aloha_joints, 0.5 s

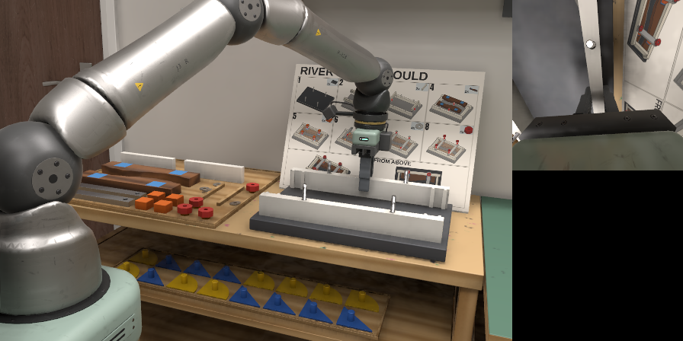R joints 22 54 -12 61 10 66 58, 636 -310 57, 0 0 -100, 100 -2 0, 20. Torso joints 472. Base. Camera -430 -472 375, 90 35 -27, 36 -93 2
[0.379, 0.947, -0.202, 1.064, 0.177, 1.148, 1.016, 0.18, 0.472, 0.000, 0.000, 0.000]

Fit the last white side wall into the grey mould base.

[0.376, 0.950, -0.204, 1.070, 0.176, 1.136, 1.017, 0.27, 0.472, 0.000, 0.000, 0.000]
